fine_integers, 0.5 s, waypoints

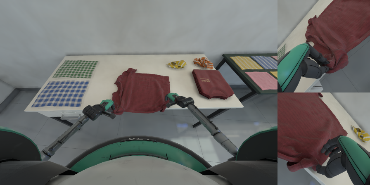R 454 -243 832, 6 0 -100, 97 24 6, 36, tips 15 21 124, 21 72 125, 4 73 125, -12 72 122, -28 75 109. L 366 193 877, 5 -1 -100, -97 25 -5, 0, tips 14 -40 124, 23 -52 126, 6 -52 126, -12 -46 122, -27 -48 109. Base. Head 0 54. Camera 73 0 1503, 58 0 -81, 0 -100 0
45366,-24322,83220,19065,24394,620,3631,1518,2126,12420,2110,7219,12510,426,7295,12531,-1218,7223,12200,-2784,7503,10904,36594,19330,87749,-18984,24641,-602,0,1390,-4037,12424,2280,-5186,12618,551,-5219,12632,-1244,-4647,12181,-2715,-4843,10906,0,0,0,-6,9494

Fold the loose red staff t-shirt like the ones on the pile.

45363,-29322,88220,18045,25441,379,3667,1507,2139,12420,2128,7300,12579,448,7310,12503,-1215,7229,12197,-2781,7509,10901,36578,19292,87705,-18980,24643,-594,0,1932,-7593,10553,1891,-2993,11574,505,-3974,11952,-1244,-4641,12181,-2708,-4840,10906,-25,7,0,-6,9487
